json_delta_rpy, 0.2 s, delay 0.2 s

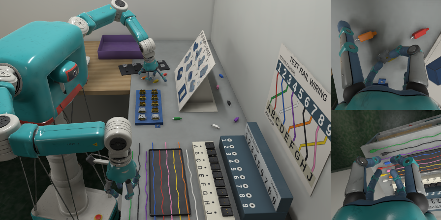R 523 -451 167, -1 0 -100, 68 73 0, 33, tips 0 -23 123, 22 0 123, 0 23 123, -23 0 123. L 366 462 28, 6 23 -97, 24 94 23, 24, tips 0 19 111, 87 0 116, 0 -19 110, -83 0 118. Base. Camera 761 -992 870, -17 80 -58, 97 22 2

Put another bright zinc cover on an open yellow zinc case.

{"left": {"position": {"x": 0.1, "y": -0.4, "z": 2.9}, "rotation": {"roll": -0.3, "pitch": 0.0, "yaw": -1.5}, "grip": 0.07}}
